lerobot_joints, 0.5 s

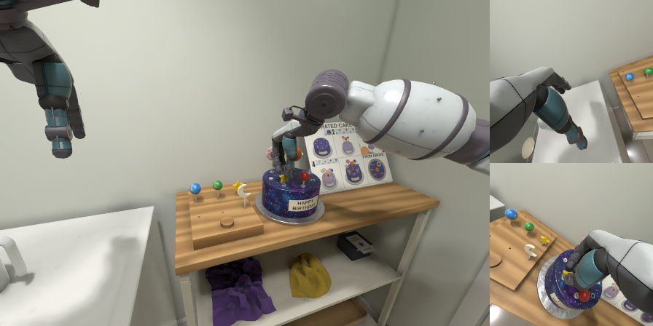R joints -23 95 81 121 75 -83 48, 638 -467 170, 1 -2 -100, 97 -23 1, 15, tips 21 40 153, 29 75 155, 6 75 155. L joints 150 33 -77 106 81 -99 72, 694 13 323, 0 0 -100, -100 0 0, 119, tips 21 14 152, 30 -130 154, 6 -130 154. Torso joints 289. Camera 252 -53 398, 77 -53 -35, -57 -82 0
{"right_j1.pos": -23.1, "right_j2.pos": 95.1, "right_j3.pos": 81.1, "right_j4.pos": 120.7, "right_j5.pos": 75.0, "right_j6.pos": -83.1, "right_j7.pos": 48.1, "right_grip.pos": 13, "right_thumb_x.pos": 21.5, "right_thumb_y.pos": 39.9, "right_thumb_z.pos": 153.4, "right_index_x.pos": 29.4, "right_index_y.pos": 75.5, "right_index_z.pos": 154.5, "right_middle_x.pos": 6.2, "right_middle_y.pos": 74.8, "right_middle_z.pos": 154.8, "left_j1.pos": 149.7, "left_j2.pos": 32.6, "left_j3.pos": -77.0, "left_j4.pos": 106.4, "left_j5.pos": 81.1, "left_j6.pos": -98.6, "left_j7.pos": 71.9, "left_grip.pos": 100, "left_thumb_x.pos": 21.5, "left_thumb_y.pos": 13.6, "left_thumb_z.pos": 151.9, "left_index_x.pos": 29.9, "left_index_y.pos": -129.6, "left_index_z.pos": 153.6, "left_middle_x.pos": 5.8, "left_middle_y.pos": -130.2, "left_middle_z.pos": 154.5, "t1.pos": 288.8}

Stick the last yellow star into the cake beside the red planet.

{"right_j1.pos": -29.1, "right_j2.pos": 105.2, "right_j3.pos": 83.8, "right_j4.pos": 111.0, "right_j5.pos": 77.1, "right_j6.pos": -76.9, "right_j7.pos": 54.3, "right_grip.pos": 24, "right_thumb_x.pos": 21.5, "right_thumb_y.pos": 33.6, "right_thumb_z.pos": 153.4, "right_index_x.pos": 29.4, "right_index_y.pos": 82.4, "right_index_z.pos": 154.6, "right_middle_x.pos": 6.2, "right_middle_y.pos": 81.9, "right_middle_z.pos": 154.9, "left_j1.pos": 149.8, "left_j2.pos": 32.6, "left_j3.pos": -77.0, "left_j4.pos": 106.5, "left_j5.pos": 81.1, "left_j6.pos": -98.7, "left_j7.pos": 72.0, "left_grip.pos": 100, "left_thumb_x.pos": 21.5, "left_thumb_y.pos": 13.6, "left_thumb_z.pos": 151.9, "left_index_x.pos": 29.9, "left_index_y.pos": -129.6, "left_index_z.pos": 153.6, "left_middle_x.pos": 5.8, "left_middle_y.pos": -130.2, "left_middle_z.pos": 154.5, "t1.pos": 288.6}
